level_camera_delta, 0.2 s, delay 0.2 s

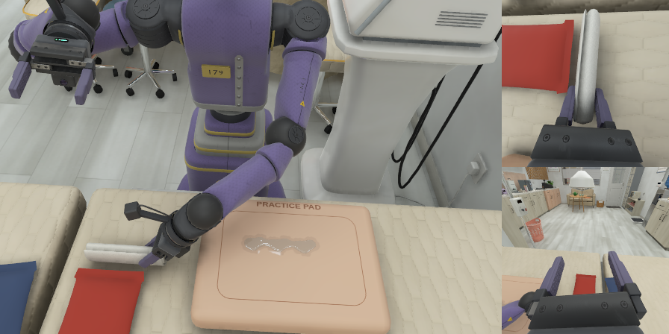R -253 334 407, 5 7 -100, -99 -14 -6, 68. L -175 709 365, -66 74 -10, 6 19 98, 28. Camera 1337, 3 76 65, 100 -4 0

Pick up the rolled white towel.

R500500500500500500500 L504465501501493500490
